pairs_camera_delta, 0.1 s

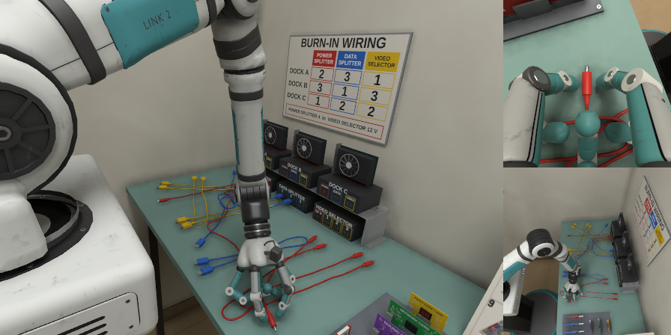R 33 299 604, 13 97 -21, -79 23 58, 35, tips 0 -28 145, 29 -9 147, 16 22 108, 13 -17 93, -26 -8 108. Base. Camera 1305, 6 -93 -36

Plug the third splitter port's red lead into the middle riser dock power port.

position x=+0 y=+5 z=+3 rotation rx=+0.1 ry=-0.1 rz=-0.1 grip=+1 thumb thumb_x=+0 thumb_y=+0 thumb_z=+0 index index_x=+0 index_y=+0 index_z=+0 middle middle_x=+0 middle_y=+0 middle_z=+0 ring ring_x=+0 ring_y=+0 ring_z=+0 little little_x=+0 little_y=+0 little_z=+0 | base forward=+0 left=+0 turn_left=+0.0
